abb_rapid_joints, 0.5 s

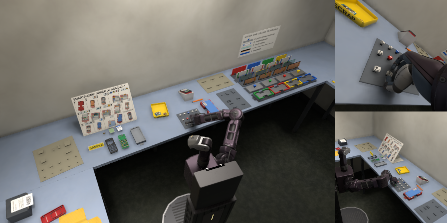R joints 123 40 -127 118 60 -64 101, 530 -138 833, 11 3 -99, 97 -23 10, 12, tips 15 22 91, 15 57 91, 6 37 62, -8 33 55, -18 33 49. Torso joints 459. Base. Camera -626 445 2276, 66 -22 -72, -31 -95 1
MoveAbsJ [123.3,40.1,-127.0,117.7,59.8,-63.8,100.6], vmax, fine, tool0;
g_MoveTo 11.6;
Set_thumb [14.6,22.4,90.5];
Set_index [14.5,56.5,91.2];
Set_middle [5.7,36.7,61.9];
Set_ring [-8.2,33.3,55.0];
Set_little [-17.7,33.1,49.3];
Set_torso [459.1];
Set_base [0.0,0.0,0.0];

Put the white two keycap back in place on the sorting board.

MoveAbsJ [124.9,40.2,-126.1,117.2,62.2,-64.3,98.7], vmax, fine, tool0;
g_MoveTo 12.0;
Set_thumb [14.7,22.3,89.9];
Set_index [14.6,56.4,91.2];
Set_middle [5.7,36.8,62.1];
Set_ring [-8.2,33.4,54.5];
Set_little [-17.4,33.2,49.6];
